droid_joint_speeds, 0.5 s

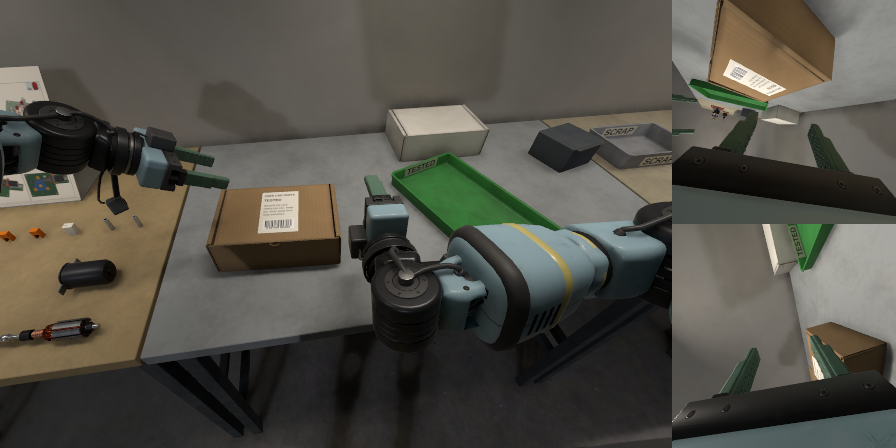R joints 99 31 -97 129 -7 -98 5, 530 -94 173, 98 -1 -20, -20 0 -98, 70. L joints 137 41 -134 85 -9 27 106, 643 176 173, 40 -71 -58, 88 48 0, 70. Torso joints 437. Base. Head -5 46. Camera 177 -7 499, 69 -6 -72, -9 -100 0

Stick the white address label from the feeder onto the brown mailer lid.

done
